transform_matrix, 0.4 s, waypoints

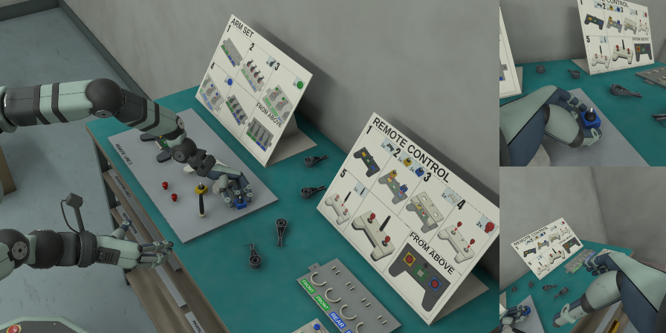R 511 -129 263, 41 82 -40, 86 -50 -13, 81, tips 13 -10 103, 18 89 104, 3 90 105, -11 90 102. L 680 209 23, 34 -71 -62, -90 -44 1, 23, tips 13 -15 104, 13 -64 105, 5 -37 63, -8 -34 56. Base. Camera 715 -875 1099, -1 75 -66, 100 1 0
right matrix: 0.308 0.857 0.413 0.511 0.291 -0.498 0.817 -0.129 0.906 -0.131 -0.403 0.263; gripper: 0.081; thumb: 0.013 -0.010 0.103; index: 0.018 0.089 0.104; middle: 0.003 0.090 0.105; ring: -0.011 0.090 0.102
left matrix: 0.276 -0.900 0.339 0.680 -0.557 -0.437 -0.706 0.209 0.783 0.006 -0.622 0.023; gripper: 0.023; thumb: 0.013 -0.015 0.104; index: 0.013 -0.064 0.105; middle: 0.005 -0.037 0.063; ring: -0.008 -0.034 0.056
base: 0.000 0.000 0.000

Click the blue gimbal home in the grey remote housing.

right matrix: 0.307 0.857 0.413 0.511 0.291 -0.498 0.817 -0.129 0.906 -0.130 -0.403 0.263
left matrix: 0.273 -0.900 0.340 0.679 -0.561 -0.436 -0.704 0.208 0.782 0.001 -0.624 0.023; gripper: 0.014; thumb: 0.013 -0.021 0.104; index: 0.013 -0.058 0.105; ring: -0.009 -0.034 0.056
